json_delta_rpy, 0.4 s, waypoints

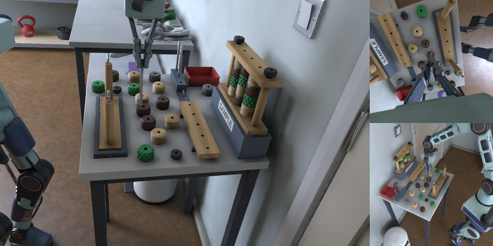R 503 126 193, 0 0 -100, -92 -39 0, 7. Camera 726 -631 541, -9 82 -57, 98 19 11

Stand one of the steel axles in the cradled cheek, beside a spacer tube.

{"arm": {"position": {"x": -32.3, "y": -87.6, "z": -10.1}, "rotation": {"roll": -0.2, "pitch": 0.3, "yaw": 0.0}, "grip": 0.00}}
